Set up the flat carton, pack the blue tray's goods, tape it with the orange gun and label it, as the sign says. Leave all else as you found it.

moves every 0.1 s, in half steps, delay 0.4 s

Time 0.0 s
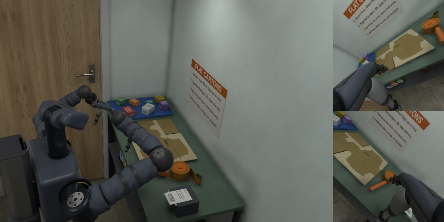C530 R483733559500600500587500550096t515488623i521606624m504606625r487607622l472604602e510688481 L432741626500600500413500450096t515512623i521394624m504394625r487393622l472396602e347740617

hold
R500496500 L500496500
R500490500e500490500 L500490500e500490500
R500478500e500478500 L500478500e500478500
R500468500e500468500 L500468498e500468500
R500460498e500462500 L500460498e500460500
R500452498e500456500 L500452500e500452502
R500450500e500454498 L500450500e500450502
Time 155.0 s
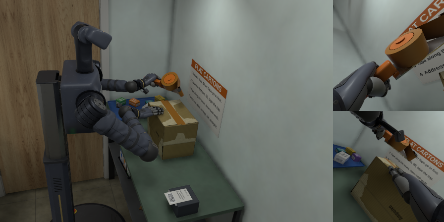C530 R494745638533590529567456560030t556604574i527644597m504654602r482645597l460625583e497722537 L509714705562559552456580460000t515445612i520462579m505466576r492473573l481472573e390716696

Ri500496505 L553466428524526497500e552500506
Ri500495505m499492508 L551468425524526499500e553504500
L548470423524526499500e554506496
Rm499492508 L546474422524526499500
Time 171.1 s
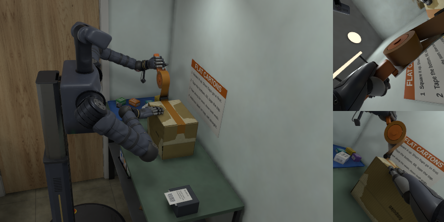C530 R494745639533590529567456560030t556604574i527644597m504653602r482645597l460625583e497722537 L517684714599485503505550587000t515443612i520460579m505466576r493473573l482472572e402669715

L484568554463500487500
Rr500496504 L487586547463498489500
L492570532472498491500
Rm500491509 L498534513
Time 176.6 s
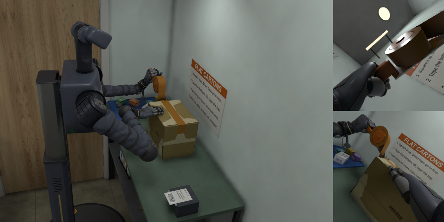C530 R494745639533590530567456559030t556604574i527643597m504653602r482645597l460625583e497722537 L510708732594469517520585549000t515443612i520461578m505466576r492472573l481471574e412726690

L507526495
Rm500490510 L507522493496498501500r500500496
Ri500496504 L507516493
Rm500489511 Lr500499496
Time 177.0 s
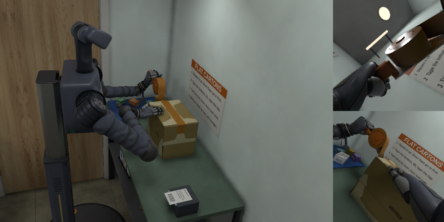C530 R494745639533590530567456559029t556604574i527643597m505653602r483645597l460625583e497722537 L510712732594469517520585548000t515443612i520461578m505466576r492472573l481471574e414727689

hold
Rm500490511r500497504
Ri500496505m500490510 L505500495
L509486484503498504500
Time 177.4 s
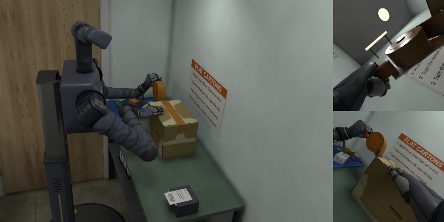C530 R494745639533590530567456559029t556604574i527643597m504653602r483645597l460625583e497722537 L510717732594469516519585549000t515443612i520461578m505466576r492472574l481470574e416727689

L515466471518498507500
Rm501490510r500497503 L519450460526498509500
L518446458527498511500
Ri500496504 L518446458527498513500
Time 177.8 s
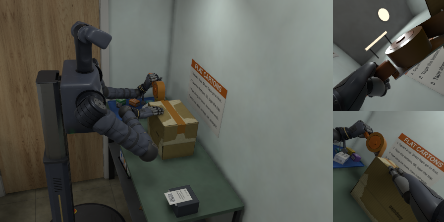C530 R494745639533590529567456559030t556604574i527644597m504653602r482645597l460625583e497722537 L511717731594469516519585550000t515443612i520461578m505466576r492471574l481470574e416727688

L519448460527498513500
L518450458527498511500
L519456451529498511500
L520460447529500513500
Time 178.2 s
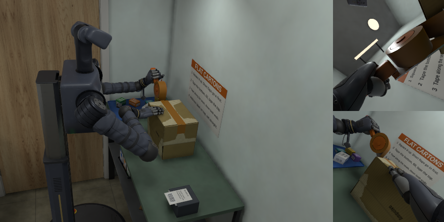C530 R494745639533590530567456559030t556604574i527644597m504653602r482645597l460625583e497722537 L514707723596474509513572568000t515443612i520461578m505466576r492471574l481470574e409724692

L522462447529500513500
L517474462518500509500
L507490482505500503500
Lr500499496
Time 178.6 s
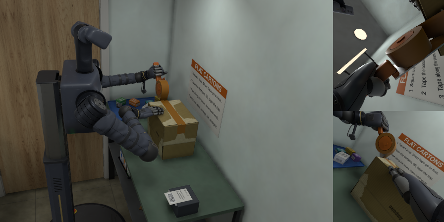C530 R494745639533590529567456559030t556604574i527644597m504653602r482645597l460625583e497722537 L518697713598481505506554584000t515443612i520461578m505466576r492471574l481470574e403716698

Rm500490510 L502500500
L502500502
R502488498494500509500e510488508 L492500522499498504500
R503452495494502511500e519476515 L475502550504496511500
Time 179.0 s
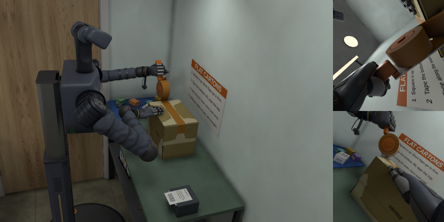C530 R494745639533590529567456559030t556604574i527643597m504653602r482645597l460625583e497722537 L520693707599486502504542591000t515443612i520461578m505466576r492471574l481470574e401710702

R505436495499504515500 L457510561498494519500
R505442495503506518500i500502498m500502498r500502498 L443522554482492522500
R506452491504506520500i500503496m500508493 L441528544472490522500
R508456488506506519500i500503496m500509491 L445528539470488522500
R512460488508506519500i500502498r500501499 L451528540470486522500
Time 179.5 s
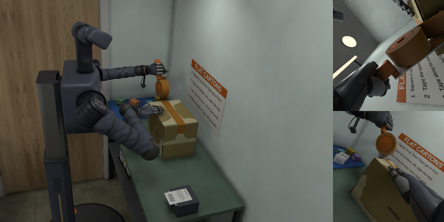C530 R494741638530591528569459560024t556604574i527640600m505646609r482642600l460625583e499720538 L518694711599489503502540592000t515443612i520461578m505465576r492471574l481470574e398707704

R514464489507506517500m500503496e507492493 L453530542470484522500
R514464489507506517500m500503496e509490494 L457530539470484522500
R512462488507506517500m500503496 L460528536472482522500
R513464483507506517500 L466528533474480521500
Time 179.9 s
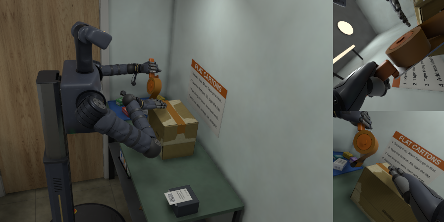C530 R495729637519593530576467555028t556604574i527642598m505652604r482644598l460625583e500718538 L506700722599506510489553584000t515443612i520461578m505465576r492471574l481470574e387702703

R517466480509506517500 L468528533474480521500
R517468480510506518500 L472530532473480519500
R517468480510506518500 L475528529473478519500
R519470480509504517500 L481528526473476519500
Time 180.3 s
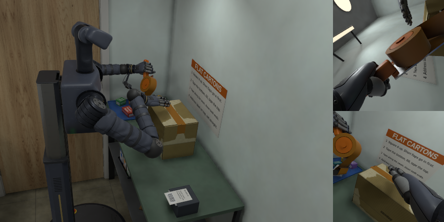C530 R498722635508594534583474550029t556604574i527644597m505651605r482645598l460625583e501717537 L496707732595524518470565569000t515443612i520461578m505465576r492471574l481470574e378700701

R518470478509504517500 L482528524475474519500
R520474476509504517500 L486528521475474517500
R521478473509504517500 L488528521477474517500
R521480471511504516500e507494462 L491528518477472517500
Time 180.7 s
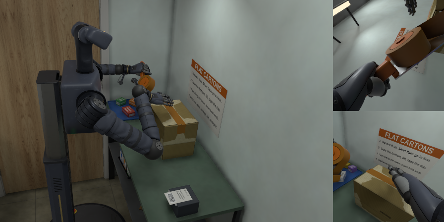C530 R501714631497591541588483545028t556604574i527643597m505651605r482645598l460625583e502717534 L490715739587542526451571551000t515443612i520461578m505465576r492471574l481470574e372697699

R521480473511504516500e510490459 L494528513477470517500
R523482471511502516500 L496526509478470514500
R523486471511502516500 L498526509478472512500
R523492469511502516500 L499528506480470512500
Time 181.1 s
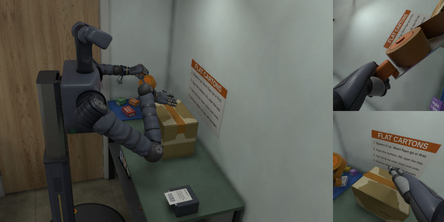C530 R505708627487587547591491541028t556604574i527643597m505651605r482645598l460625583e502717529 L486722745575557533434570528000t515443612i520461578m505465576r492471574l481470574e368693698

R524496469513502516500 L500528502480468512500
R524498467513502516500 L501528496480468512500
R522498467513502516500 L501528494482468512500
R523502469513502514500 L500530492482468510500
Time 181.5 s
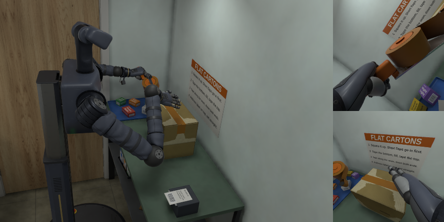C530 R509705621478581555592499539028t556604574i527643597m505651605r482645598l460625583e503717521 L485729748560570538423564502000t515443612i520461578m505465576r492471574l481470574e368692698

R523508469513504514500 L500530488481468508500
R521512470513504514500 L499530482483466507500
R519516470515502513500 L496532478485466507500e519558480
R517518472515502513500 L493532473485466505500e518560476
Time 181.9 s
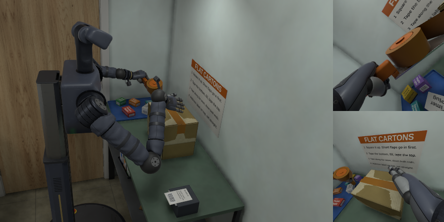C530 R514703615470572562592506538028t556604574i527643597m505651605r482645598l460625583e499720513 L484736748543580541421555475000t515443612i520461578m505465576r492471574l481470574e370694698

R517520472515504513500 L489532465484466503500e518554476
R513524475515504513500 L484534460486464503500e517552474
R510530480517504513500 L479538457486464503500e516554466
R508532480516506511500 L474538448488464502500e512556457
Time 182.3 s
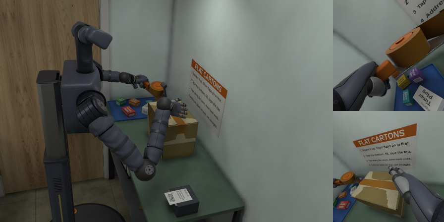C530 R519706609464562570592512537028t556604574i527643597m505651605r482645598l460625583e494724505 L483744745528587540427546450000t515443612i520461578m505465576r492471574l481471574e374703696

R506534480516506511500 L466540441490464500500e506558448
R503536485516506511500 L456542433491464498500e494556438
R500536488516506511500 L447542427493466497500e484550430
R497536493514508509500 L438542424495468497500e475540425
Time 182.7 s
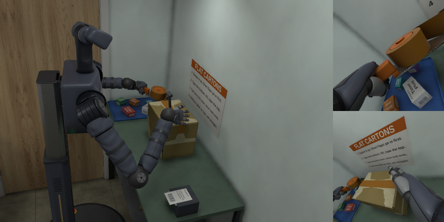C530 R522710604460550577592517536028t556604574i527643597m505651605r482645598l460625583e486728498 L480753737514592537442538428000t515443612i520461578m505465576r492471573l481471573e378715690

R497538494514508509500 L434540423495472497500e467530423
R495540497516508509500 L430538424497474496500e458520421
R491540498516508509500 L429538426501476494500e452510420
R488540500516510507500 L427536429503480493500e448500421
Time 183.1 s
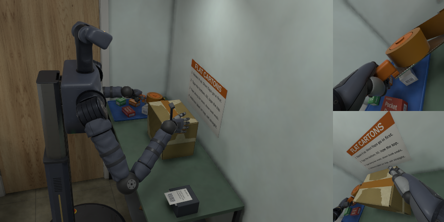C530 R523718601460536584592520534028t556604574i527643597m505651605r482645598l460625583e476733494 L470762723505594534463533413000t515443612i520461578m505465576r492471573l481471573e378727678

R487540505516510507500 L425534427503482495500e446490423
R485538507516510507500 L423532429503484495500e445482425
R485538507516512507500 L421530430505484493500e445474429
R483538509516512507500 L420530432505486493500e448466433
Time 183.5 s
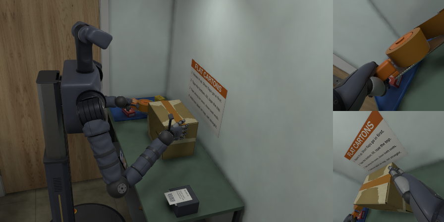C530 R522726601463524590592523531028t556604574i527643597m505651605r482645598l460625583e466738493 L456771707500594533482533407000t515443612i520461578m505465576r492471573l481471573e370732661

R482538512516510507500 L420528434505488495500e453462446
R487528509511508504500 L444520452505492495500e468470474
L478508480e489486494
L498500498500498498500e498498502
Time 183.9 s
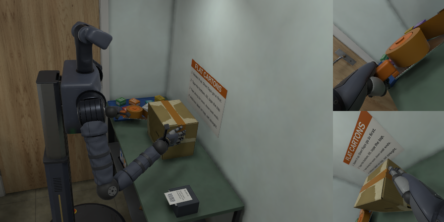C530 R519734602470511595593524527028t556604574i527643597m505651605r482645598l460625583e455742495 L439779692498593536495535407000t515443612i520461578m505466576r492471573l481471573e358729645

Le500500502
L502496500502500498500
hold
L499504496503500495500
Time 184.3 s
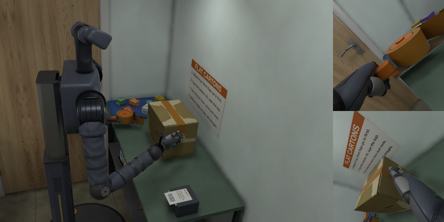C530 R517739604475503597594525523028t556604574i527643597m505651605r482645598l460625583e448744496 L427783682498592539502539408000t515443612i520461578m505466576r492471573l481471573e351723638

L501522494505500495500
L500540492507498495500e513514495
L500544490505498495500e516516511
L500538492505500495500e516512521
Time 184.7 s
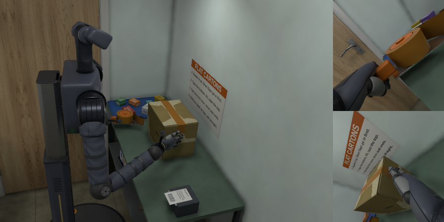C530 R517739604475503597594525523028t556604574i527643597m505651605r482645598l460625583e449744496 L427783682498592539502539408000t515443612i520461578m505466576r492471573l481471573e352723638

L499528496503500495500e513510516
L498518500e507506505
L500506500e504502501
hold
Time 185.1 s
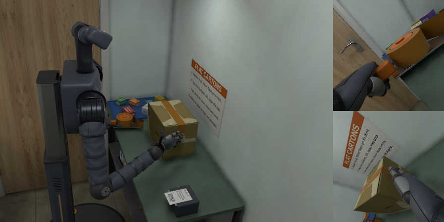C530 R517739604475503597594525523028t556604574i527643597m505651605r482645598l460625583e449744496 L427791680499591542503542409000t515443612i520461578m505466576r492471573l481471573e354726638

hold
hold
hold
hold
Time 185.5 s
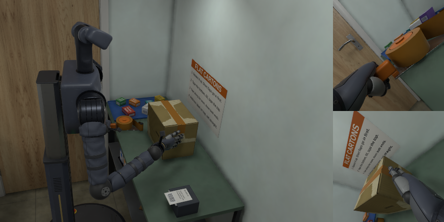C530 R517739604475503597594525523028t556604574i527643597m505651605r482645598l460625583e449744496 L428795680500590543504543410000t515443612i520461578m505466576r492471573l481471573e356727640

L498496498
L497494496
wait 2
L500498500t497488493i500502499m500501501r500500502l501500503
Lt491516503i500500504m500497508r499497509l500496507
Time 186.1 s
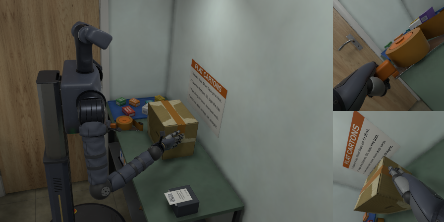C530 R517739604475503597594525523028t556604574i527643597m505651605r482645598l460625583e449744496 L427795680500590543504543410000t515443612i520461578m505466576r492471573l481471573e356727640

Lt490517503i501497507l498497507
Lt488523506i501497507m501497508r498497509l498496507
Lt489529507i501496507m501496508r498496508l498495507
Lt493526506i501495507m500496508r498495508l499495507
L500504500500500502500t495523504i500495507m500495508r499495508l499494507
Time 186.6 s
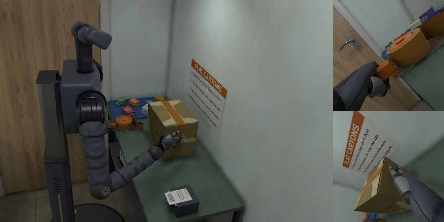C530 R517739604475503597594525523029t556604574i527643597m505651605r482645598l460625583e449744496 L427795680500590543504543410000t514445613i520461579m504466577r492471577l481470577e356727640

Lt497518502i500494507m500495508r500494508l500494506
Lt498516501i500494507m500494508r500494508l499493506
Lt498515499i500493506m500494507r500493508l498493506
L500502500t499512499i500493506m500493508r500493507l497494505
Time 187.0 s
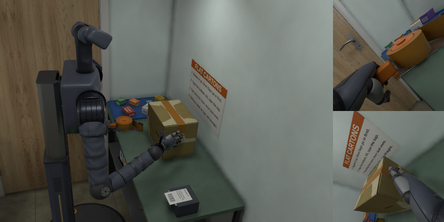C530 R517739604475503597594525523029t556604574i527643597m505651605r482645598l460625583e449744496 L427794680501590543504543410003t500477621i522457589m505461588r489466588l477464586e355726640

Lt499509498i500495505m500493507r500492507l494494505
R500500500 Lt499507499i500506501m500506500r500503501l500502501
Li500506501m500496505r499491506l495492504
Li499497504m500491507r499491506l494492504
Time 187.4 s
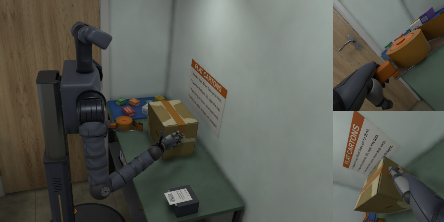C530 R517739604475503597594525523029t556604574i527643597m505651605r482645598l460625583e449744496 L427795680500590543504543410031t497498623i522449598m505454598r489458598l477456594e356727640

Li500493506m500492507r499491506l494492504
Li500492505m500491506r500490505l495492503
Li500496504m499490506r500490505l497494503
Li499497503r500489505l497494502
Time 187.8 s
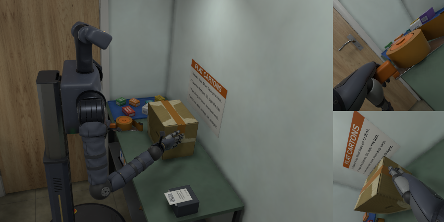C530 R517739604475503597594525523029t556604574i527643597m505651605r482645598l460625583e449744496 L427795680500590543504543410042t495509621i522450601m505453604r489454604l473453598e356727640

Li499498503m499489505r499489504l499496502
Li499498503m500491504r499490503l499496502
Li500498503r499492503
Li500498503m500495503l500497502
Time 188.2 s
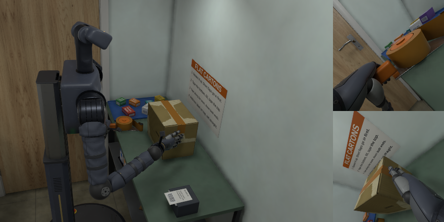C530 R517739604475503597594525523029t556604574i527643597m505651605r482645598l460625583e449744496 L427795680500590543504543410053t495509621i522442608m505439613r489440612l465441603e356727640

Li500498503m500497503r500497502l500497501
Li500498503m500497503r500497502l500496501
Lt515491504i500484509m500486503r500487502l503487504
Lt519487504i500473511m500486503r500488502l509475502
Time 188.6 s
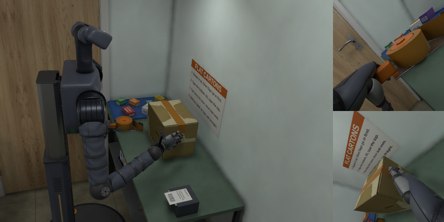C530 R517739604475503597594525523029t556604574i527643597m505651605r482645598l460625583e449744496 L427795680500590543504543410061t495509620i521439612m504427619r488427617l463436606e356727640

L500500500498500500500t517489503m500488502r500489501
L499494494488500500500r500494501
L500488490477500498500l503497499
L502480487475500499500
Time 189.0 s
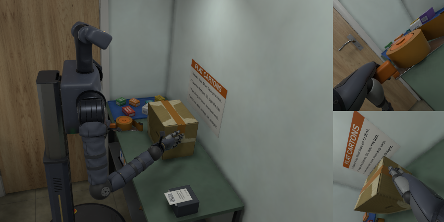C530 R517739604475503597594525523029t556604574i527643597m505651605r482645598l460625583e449744496 L427795680500590543504543410065t498507622i521434617m504422623r487421620l463430608e356727640

L501474485480500500500
L501466484490500500500
L499456484
L501444484e486486501
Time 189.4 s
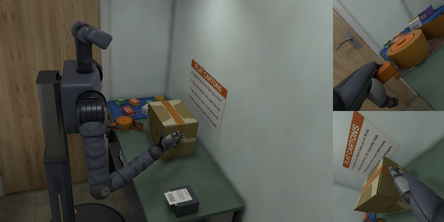C530 R517739604475503597594525523029t556604574i527643597m505651605r482645598l460625583e449744496 L427794678500594535504535406071t514496625i521410626m504410625r487409621l472409609e354725640

L500436482
L500434482500500500500
L499438484
L498462490
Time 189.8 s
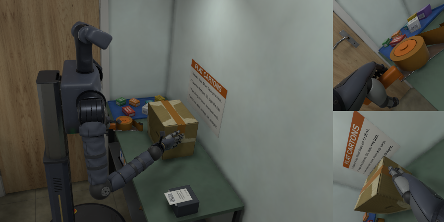C530 R517739604475503597594525523029t556604574i527643597m505651605r482645598l460625583e449744496 L427786675500597526504526404071t515496625i521410626m504410625r487409621l472408608e351722640

hold
L500500500
hold
hold
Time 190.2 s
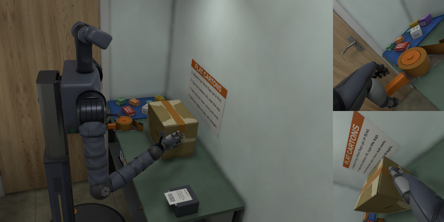C530 R517739604475503597594525523029t556604574i527643597m505651605r482645598l460625583e449744496 L427772671500597526504526403071t515496625i521410626m504410625r487409621l472408608e348719639

hold
L538482519500504502500e530532521
L575466538503508506500e564564536
L593460547503510506500e581572541
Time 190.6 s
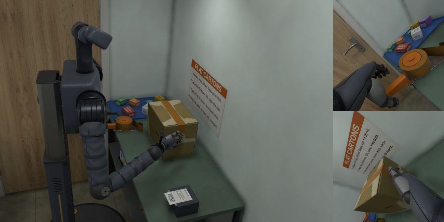C530 R517739604475503597594525523029t556604574i527643597m505651605r482645598l460625583e449744496 L427771671500597526504526404071t515496625i521410626m504410625r487409621l472408608e348718638

L590462546499510504500e586564542
L590460542496512501500e586552546
L589460540491516498500e585542549
L589462538486518492500e578530546
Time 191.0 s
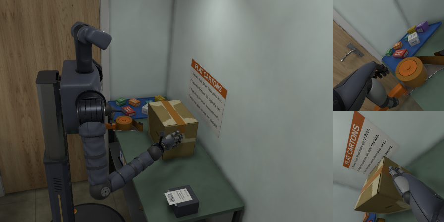C530 R517739604475503597594525523029t556604574i527643597m505651605r482645598l460625583e449744496 L437766676499596527500527404071t515496625i521410626m504410625r487409621l472408608e354725642

L585464536482520489500e570520543
L571468529477520484500e551510533
R498500500 L557474521474518481500e533506524
L548480515474516481500e521502516
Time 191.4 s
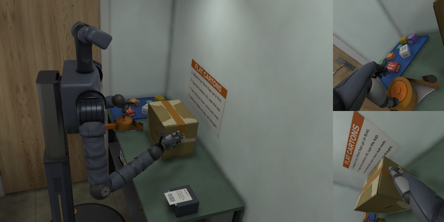C530 R517739604475503597594525523029t556604574i527643597m505651605r482645598l460625583e449744496 L457758685502597523490523403071t515496625i521410626m504410625r487409621l472408608e373737652

L541484510475516478500e512500512
L530488506475516478500e498498502
L521492502475516478500e489498496
L518494499473514477500e487498494
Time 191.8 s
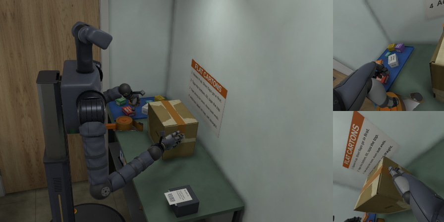C530 R517739604475503597594525523029t556604574i527643597m505651605r482645598l460625583e448744496 L472752690515599504478507403071t515496625i521410626m504410625r487409621l472408608e385740659

L516496499473514477500e486498492
L514496499475514476500
L509498496475514476500
L507500495475514476500
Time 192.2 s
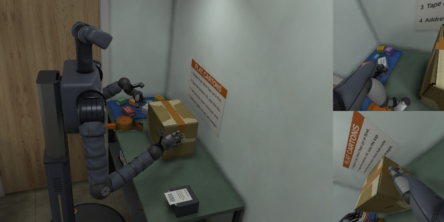C530 R517739604475503597594525523029t556604574i527643597m505651605r482645598l460625583e448744496 L479749690529594483466494406071t515496625i521410626m504410625r487409621l472408608e386740661

L507500495475512476500
L505500493475512476500
L505500493477514476500
L504500491477514476500
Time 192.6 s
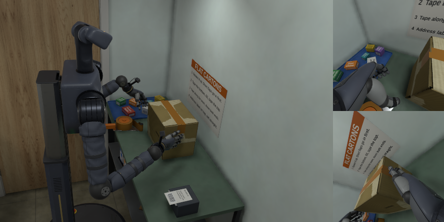C530 R517739604475503597594525523029t556604574i527643597m505651605r482645598l460625583e448744496 L482748689542582462455483413071t515496625i521410626m504410625r487409621l472408608e383739659

L502502491477514474500
L500502492477512474500
R498500498 L502502489477512474500
L502502489477514474500
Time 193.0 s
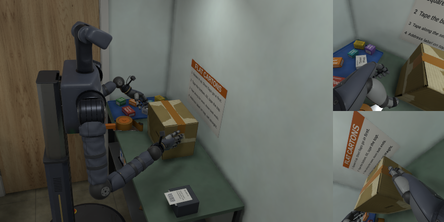C530 R517739604475503597594525523029t556604574i527643597m505651605r482645598l460625583e448744496 L484747687550566444442477421071t515496625i521410626m504410625r487409621l472408608e380739656

L502500491477514474500
L502498491479514474500
L504498489481514473500
L504496491481514473500
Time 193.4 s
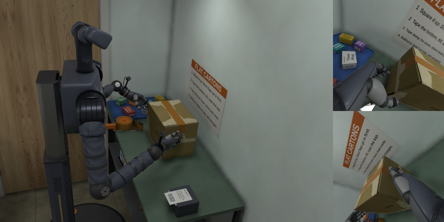C530 R516739604475503597594525523029t556604574i527643597m505652605r482645598l460625583e448744496 L485747684555544429431477432071t515496625i521410626m504410625r487409621l472408608e379740653

L507494493481516473500
L511490496482518473500
L514486497487516474500
L508488498493510483500
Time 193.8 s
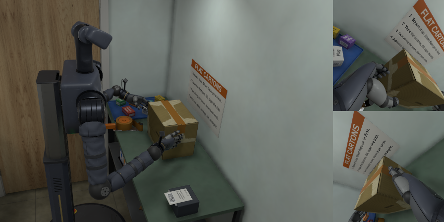C530 R516739604475503597594525523029t556604574i527643597m505652605r482645598l460625583e448744496 L485746682553521418420482443071t515496625i521410626m504410625r487409621l472408608e383742651

hold
hold
hold
hold
